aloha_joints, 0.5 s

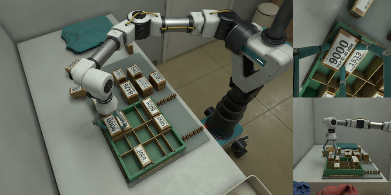R joints 103 29 -91 64 -87 94 34, 681 -134 89, -2 -1 -100, -100 -2 2, 67, tips 0 -39 200, 34 22 200, -34 22 200. Torso joints 244. Base. Camera 751 301 875, -28 -50 -82, -87 50 -1
[1.793, 0.508, -1.583, 1.121, -1.517, 1.649, 0.598, 0.38, 0.000, -0.039, 0.200, 0.034, 0.022, 0.200, -0.034, 0.022, 0.200, 0.244, 0.000, 0.000, 0.000]

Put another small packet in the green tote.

[1.830, 0.550, -1.567, 1.189, -1.499, 1.689, 0.627, 0.42, 0.000, -0.043, 0.200, 0.038, 0.024, 0.200, -0.039, 0.024, 0.200, 0.244, 0.000, 0.000, 0.000]
